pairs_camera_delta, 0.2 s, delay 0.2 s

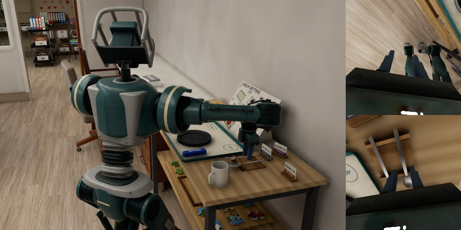R 345 187 1480, 2 94 35, 26 33 -91, 32. L -197 23 1700, 2 94 34, 72 22 -66, 46. Base. Camera 1562, -1 -94 -35

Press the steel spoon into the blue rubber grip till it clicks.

R: position x=-5 y=+23 z=+4 rotation rx=+0.0 ry=-0.4 rz=-0.1 | L: position x=+0 y=+0 z=+0 | base forward=+0 left=+0 turn_left=+0.0
